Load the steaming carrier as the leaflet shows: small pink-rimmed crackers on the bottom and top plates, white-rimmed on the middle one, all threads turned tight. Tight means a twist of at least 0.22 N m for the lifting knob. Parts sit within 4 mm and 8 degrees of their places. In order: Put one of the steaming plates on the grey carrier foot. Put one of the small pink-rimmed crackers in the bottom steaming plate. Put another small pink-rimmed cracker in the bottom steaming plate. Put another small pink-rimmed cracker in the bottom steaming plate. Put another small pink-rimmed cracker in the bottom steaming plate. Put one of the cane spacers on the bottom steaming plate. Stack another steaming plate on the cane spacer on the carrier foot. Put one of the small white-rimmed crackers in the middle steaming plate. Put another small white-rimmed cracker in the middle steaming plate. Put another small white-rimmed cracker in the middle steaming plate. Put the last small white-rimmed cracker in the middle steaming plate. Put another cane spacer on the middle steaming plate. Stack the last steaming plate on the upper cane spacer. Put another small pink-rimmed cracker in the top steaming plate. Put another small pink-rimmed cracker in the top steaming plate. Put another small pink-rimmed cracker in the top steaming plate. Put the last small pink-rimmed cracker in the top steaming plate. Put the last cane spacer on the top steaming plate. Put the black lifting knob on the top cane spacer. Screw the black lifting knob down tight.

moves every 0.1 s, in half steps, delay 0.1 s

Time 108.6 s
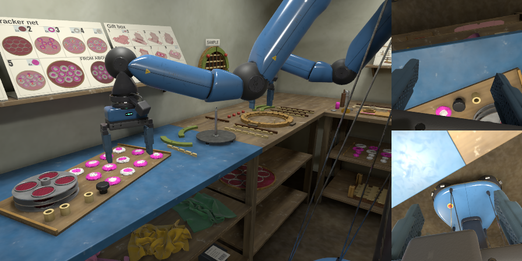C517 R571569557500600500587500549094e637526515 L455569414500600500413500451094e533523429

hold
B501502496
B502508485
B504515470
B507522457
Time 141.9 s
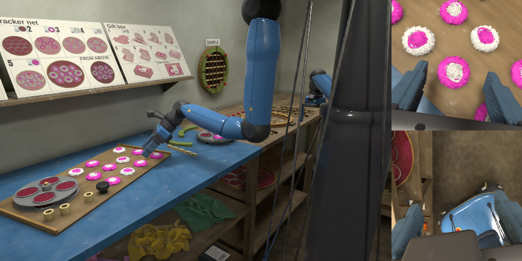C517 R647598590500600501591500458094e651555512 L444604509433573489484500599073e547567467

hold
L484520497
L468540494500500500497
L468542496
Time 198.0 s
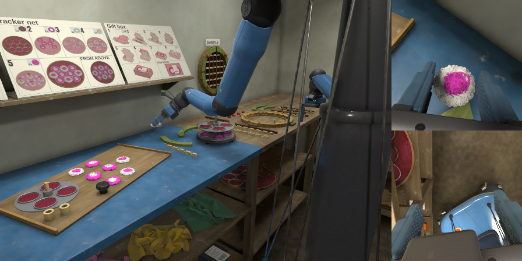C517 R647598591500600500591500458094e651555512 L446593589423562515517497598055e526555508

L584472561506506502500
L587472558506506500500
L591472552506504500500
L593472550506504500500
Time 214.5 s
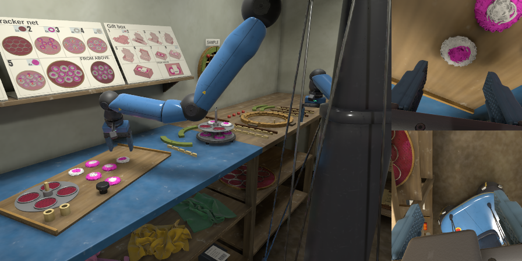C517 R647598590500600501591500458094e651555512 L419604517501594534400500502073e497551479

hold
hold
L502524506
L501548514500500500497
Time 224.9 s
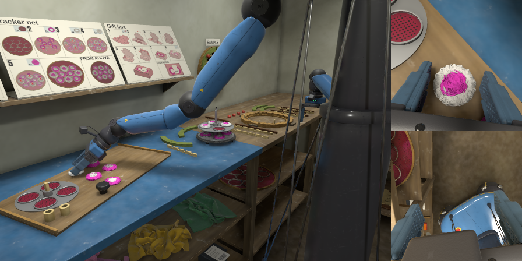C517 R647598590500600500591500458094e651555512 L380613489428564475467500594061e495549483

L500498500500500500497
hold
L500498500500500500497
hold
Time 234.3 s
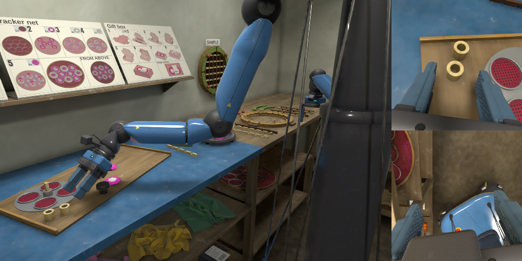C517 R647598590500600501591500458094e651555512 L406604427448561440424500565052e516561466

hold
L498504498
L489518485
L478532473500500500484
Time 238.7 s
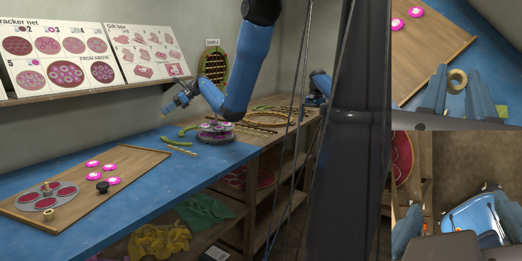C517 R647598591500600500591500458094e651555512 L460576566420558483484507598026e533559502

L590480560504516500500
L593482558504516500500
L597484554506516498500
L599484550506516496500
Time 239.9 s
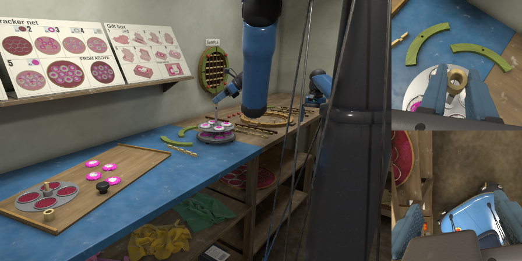C517 R647598591500600500591500458094e651555512 L521569592423561516520500598026e553557508

hold
hold
L500510500
L500520500500502500500
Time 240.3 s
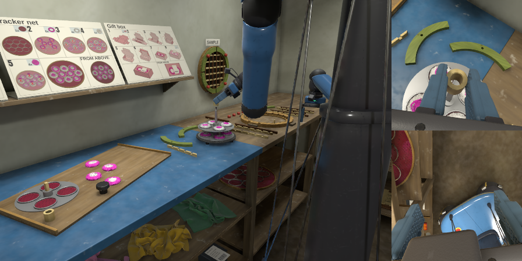C517 R647598591500600501591500458094e651555512 L521570592423561516520500598026e553557508

L500526500
L500526500
L500526498
L500530498
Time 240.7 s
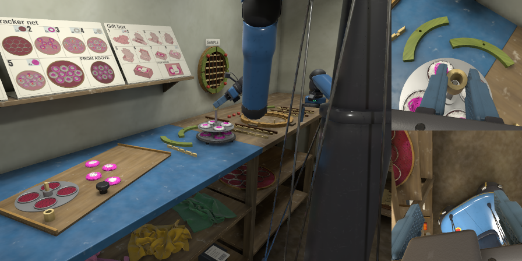C517 R647598590500600500591500458094e651555512 L521575593423561516521500598026e553558507

L500544500
L500558500
L500554500
L500544500
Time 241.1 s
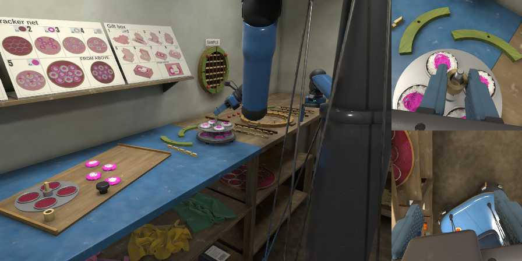C517 R647598591500600500591500458094e651555512 L521587593423561516521500598026e553558505

L500532500
L500522500500500500514
L500512498
hold
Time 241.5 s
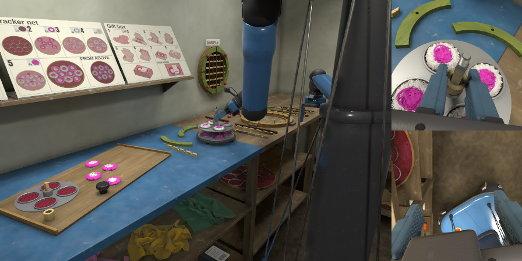C517 R647598590500600501591500458094e651555512 L521592592423561516520500598026e553559504

hold
L500500500
hold
hold
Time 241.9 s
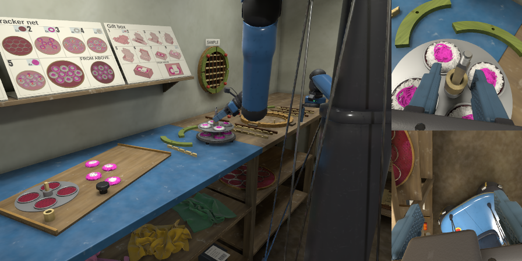C517 R647598591500600500591500458094e651555512 L521592592423561516521500598040e553559504

hold
L524480496
L545458491502498498500
L526438494506494494500
L490426499510488493500
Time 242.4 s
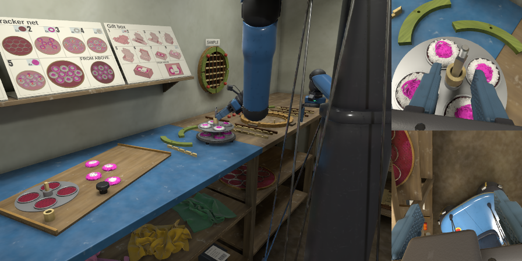C517 R647598591500600500591500458094e651555512 L527586591423562516520499598040e554558504

L446438503512484493500
L412458504510482493500
L394472499508482495500
L390478491508482497500
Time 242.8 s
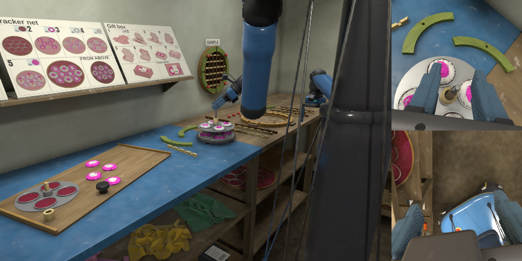C517 R647598590500600501591500458094e651555512 L516575592425565513509490599040e551557507

L393486483506482498500
L393488479504482498500
L396494471504482498500
L396498465502484500500
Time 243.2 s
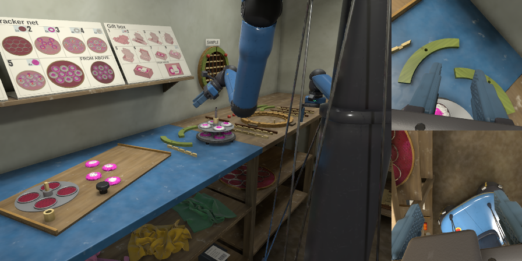C517 R647598591500600501591500458094e651555512 L492572589426566506495486599040e543556510

L396500459500484500500
L399502456500484500500
L403506452500484500500
L405508446498484498510
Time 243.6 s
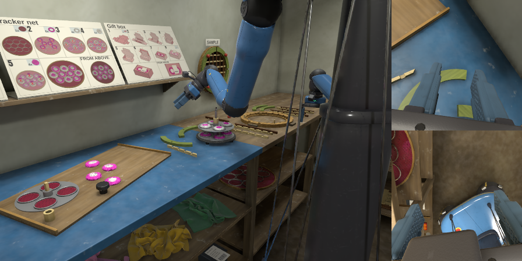C517 R647598591500600501591500458094e651555512 L466572579426567496481485597040e532556509

L407508442498484498500
L410510436498484500500
L414514432496484498500
L416516429496486498500
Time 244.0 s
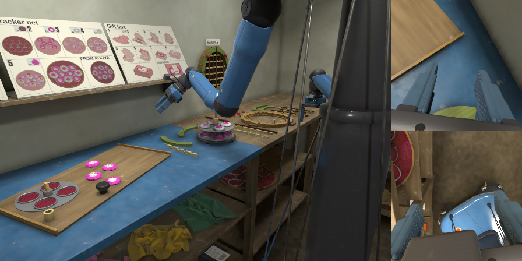C517 R647598591500600500591500458094e651555512 L448574568428568487471487595050e526555507

L421516425496486498500
L425518421496486498500
L429518417496486498500
L431520416496488496500
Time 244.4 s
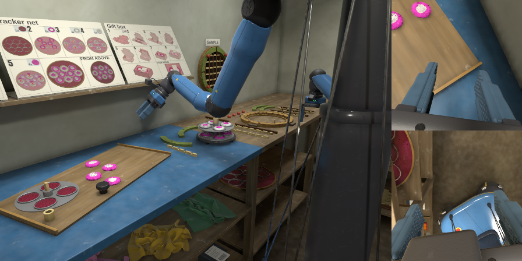C517 R647598591500600501591500458094e651555512 L428579550432569476459491591050e517554502

L435522414496488496500
L439522412496488496500
L444524408494488496500
L446524406496488496500
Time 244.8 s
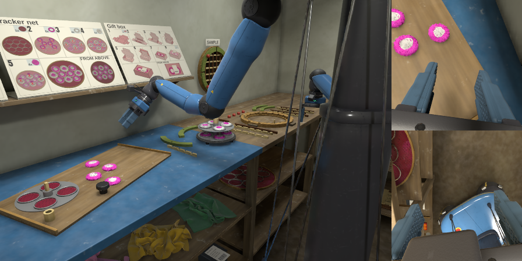C517 R647598591500600501591500458094e651555512 L416583533436571469451495587050e512554499

L450526405496488494500
L454526405496490494500
L458528403496492494500
L462528401496492494500
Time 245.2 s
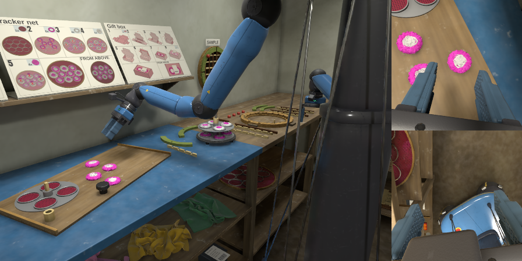C517 R647598591500600501591500458094e651555512 L403590510443572461443500582050e504553491

L464528400498492494500
L466528398498494494500
L468528398498494496500
L470528400500496496500
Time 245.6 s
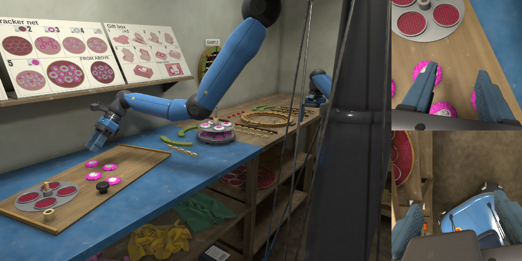C517 R647598591500600500591500458094e651555512 L395596487449574456439504579050e499552484

L470528400
L468524400502500498500
L464520404504502500500
L460514409504506504500
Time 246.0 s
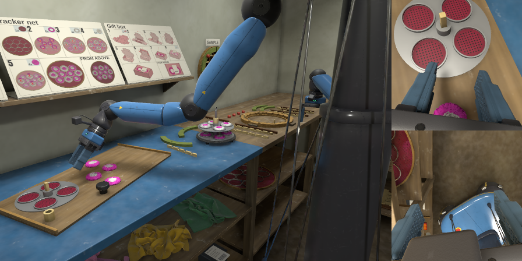C517 R647598591500600500591500458094e651555512 L387602465451576457438505578050e494550476

L460506427504508506500
L465498450501508508500
L480496475502506506500
hold
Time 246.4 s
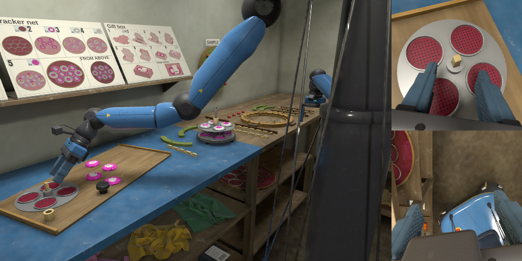C517 R647598590500600501591500458094e651555512 L380604451446575461442501581050e490547470

hold
hold
L487520491
L475540482498500500487
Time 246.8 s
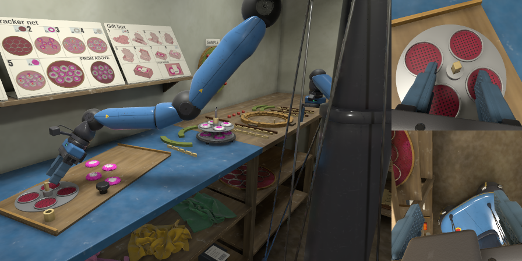C517 R647598591500600500591500458094e651555512 L379603451445574462443500582050e490548470

L477544483
L483536489
L492520496
hold
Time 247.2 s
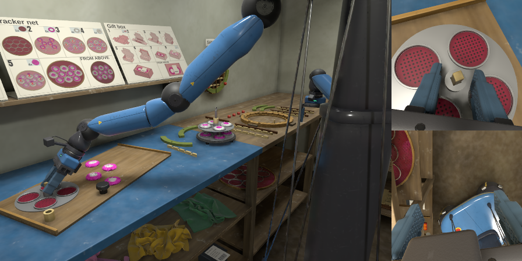C517 R647598590500600501591500458094e651555512 L375612448445574461442501582037e481539469

hold
L500500500502500500482
hold
L500500500500500500500
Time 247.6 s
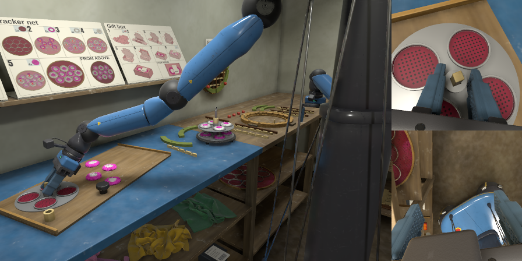C517 R647598591500600500591500458094e651555512 L375613448445574462442500582028e480538469

hold
L500496500
L500472498
L500442498
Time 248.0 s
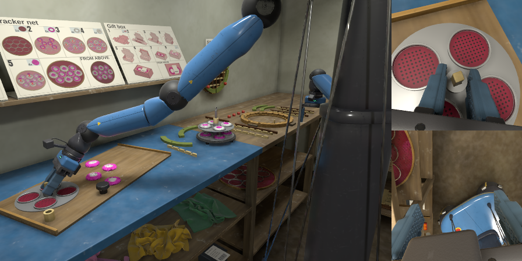C517 R647598590500600501591500458094e651555512 L375612448446574461442500582027e482540469

L500420500
L504410504
L515408523502506500500
L525416546504512498500
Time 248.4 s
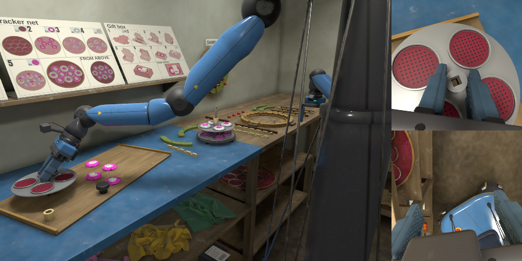C517 R647598590500600501591500458094e651555512 L375595448445575462443500582027e488546469

L534432570502518496500
L539450587502520494500
L540466599502522496500
L540476603502524496500
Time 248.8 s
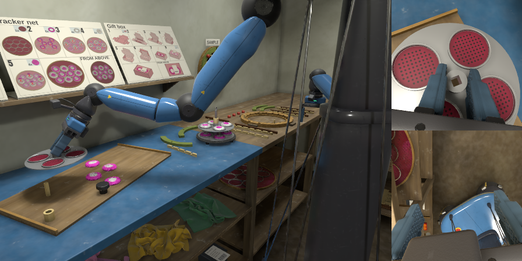C517 R647598590500600501591500458094e651555512 L383582465443577472455499589027e496551474

L542482603502524496500
L542484603502524496500
L544486601502524498500
L548488601502524498500
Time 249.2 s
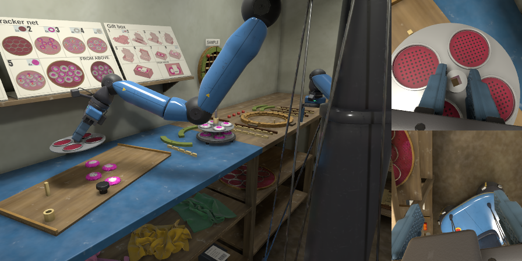C517 R647598590500600500591500458094e651555512 L392578487441579483472499596027e502555479

L550488601500524498500
L552488599500524500500
L554488598500524500500
L556490596500524500500
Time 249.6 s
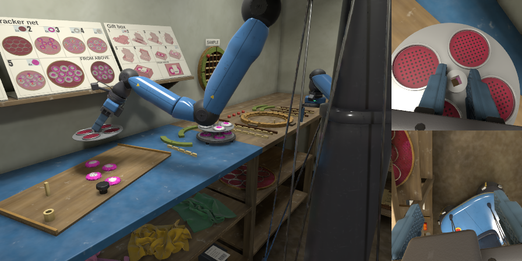C517 R647598591500600500591500458094e651555512 L402576506440579493487499599027e507557483

L558488596502522500500
L562488594502522500500
L564488590502524502500
L567488588500524502500
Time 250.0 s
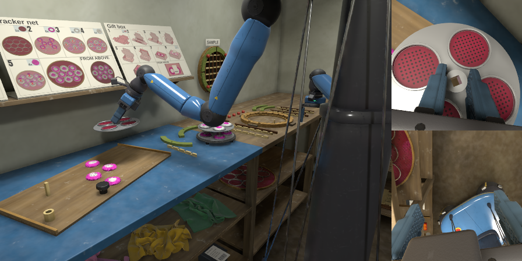C517 R647598591500600500591500458094e651555512 L417574529439579505507499600027e516559487

L569486584500524502500
L573484583502524502500
L575486581502524502500
L577486577502524502500
